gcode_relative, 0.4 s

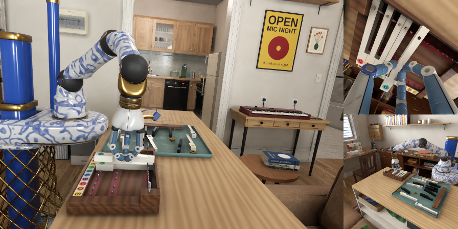R 349 -481 941, -6 8 -100, -1 -100 -8, 10, tips 0 -17 147, 8 7 145, -9 7 145. Base. Camera 383 -1099 1209, 14 97 -22, 99 -13 8

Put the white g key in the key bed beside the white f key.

G91 G1 X-0.2 Y-0.7 Z-7.4 A0.2 B0.1 C0.0 S0.0
